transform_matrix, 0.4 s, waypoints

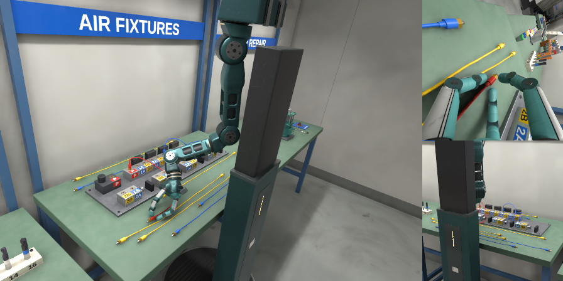R 131 304 21, -9 82 -56, 83 37 41, 26, tips 0 -21 152, 19 11 153, -19 11 153. Base. Camera -463 875 730, 50 -76 -41, -80 -59 12
matrix: -0.549 0.831 -0.090 0.131 0.428 0.372 0.823 0.304 0.718 0.413 -0.560 0.021; gripper: 0.026; thumb: 0.000 -0.021 0.152; index: 0.019 0.011 0.153; middle: -0.019 0.011 0.153
base: 0.000 0.000 0.000

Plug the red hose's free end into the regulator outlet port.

matrix: -0.491 0.871 0.020 0.131 0.501 0.263 0.824 0.315 0.713 0.415 -0.566 0.019; gripper: 0.031; thumb: 0.000 -0.025 0.154; index: 0.018 0.011 0.153; middle: -0.020 0.012 0.153
